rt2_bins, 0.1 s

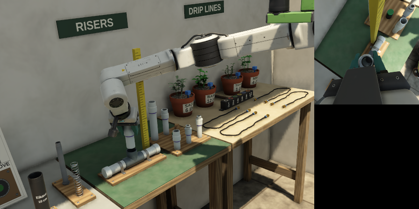R 964 146 150, 23 -52 -82, -92 -40 0, 38. Base. Camera 276 982 619, 52 -79 -33, -85 -53 -8

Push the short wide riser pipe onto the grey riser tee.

0 128 129 125 128 128 128 176 128 128 128
